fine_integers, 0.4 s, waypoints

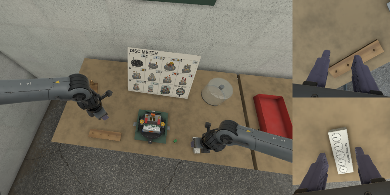R 312 -278 41, 0 0 -100, 10 -100 0, 50. L 395 265 146, 0 0 -100, -71 -71 0, 40. Base. Head 7 66. Camera 219 7 836, 40 5 -91, 12 -99 0
31177,-27791,4113,-31375,-1496,18,5005,39526,26546,14564,-29008,12009,7,4035,0,0,0,1229,11523

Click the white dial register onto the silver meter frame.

31169,-27891,1523,-31375,-1488,-11,5005,39556,26557,14573,-29012,12011,1,4035,-2,-5,-1,1227,11522
